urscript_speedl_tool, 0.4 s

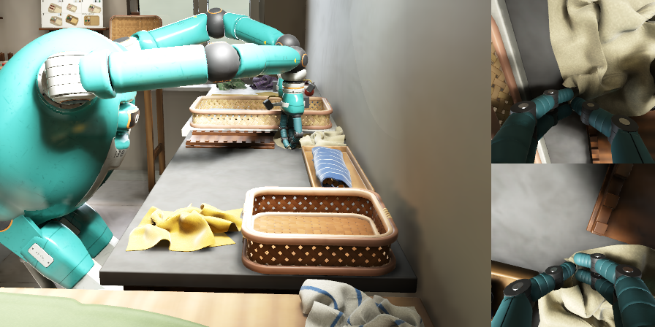R 129 378 1513, 0 100 1, -31 -1 95, 0, tips 0 -6 140, 12 9 143, -12 9 143. L 126 354 1676, 2 100 8, -24 8 -97, 0, tips 0 6 143, 12 -8 146, -12 -8 146. Base. Camera 391, 0 27 96, 100 0 0

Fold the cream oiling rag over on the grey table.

speedl(in_tool([0.000, -0.004, 0.000, 0.00, 0.00, 0.00]), a=5) # right
rq_move(255) # right
set_thumb([0.000, 0.004, 0.004]) # right
set_index([0.000, -0.005, 0.002]) # right
set_middle([0.000, -0.005, 0.002]) # right
speedl(in_tool([0.000, 0.000, 0.000, 0.00, 0.00, 0.00]), a=5) # left
rq_move(255) # left
set_thumb([0.000, 0.000, 0.000]) # left
set_index([0.000, 0.000, 0.000]) # left
set_middle([0.000, 0.000, 0.000]) # left
set_base([0.000, 0.000, 0.000])
